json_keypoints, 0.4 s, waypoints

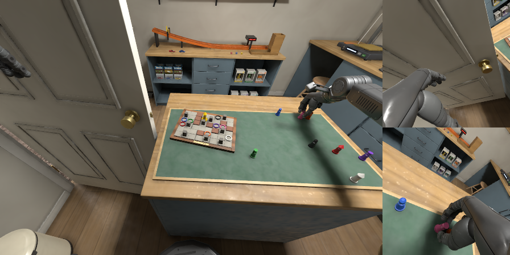R 585 -631 905, 0 0 -100, 92 -39 0, 21, tips 15 28 124, 24 65 126, 6 65 125, -10 40 66, -21 39 59. L 427 322 1190, 0 0 -100, -100 0 0, 96, tips 15 12 123, 21 -106 124, 4 -106 125, -13 -107 122, -28 -104 102. Base. Camera 121 -13 1331, 71 -10 -70, -13 -99 1
{"right": {"points": [584.7, -631.4, 1024.7, 565.5, -623.2, 904.8, 603.7, -639.3, 904.7], "thumb": [15.2, 28.2, 124.4], "index": [23.6, 64.6, 125.7], "middle": [6.5, 64.7, 125.2], "ring": [-10.2, 39.9, 66.2], "little": [-21.2, 39.4, 59.3]}, "left": {"points": [426.8, 322.0, 1310.4, 369.1, 321.9, 1190.3, 485.1, 322.0, 1190.5], "thumb": [15.1, 12.0, 123.1], "index": [21.1, -105.6, 124.2], "middle": [4.0, -106.2, 125.3], "ring": [-12.6, -106.9, 121.5], "little": [-28.2, -104.4, 102.2]}, "base": [0.0, 0.0, 0.000]}

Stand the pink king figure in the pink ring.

{"right": {"points": [584.4, -631.4, 1018.6, 572.4, -626.2, 898.6, 596.6, -636.4, 898.6], "thumb": [15.2, 35.5, 124.4], "index": [23.6, 54.6, 125.8], "middle": [6.5, 56.4, 125.2], "ring": [-10.3, 39.8, 66.1], "little": [-20.8, 39.5, 59.3]}, "left": {"points": [426.8, 322.1, 1310.4, 369.0, 322.0, 1190.3, 485.0, 322.0, 1190.5]}}
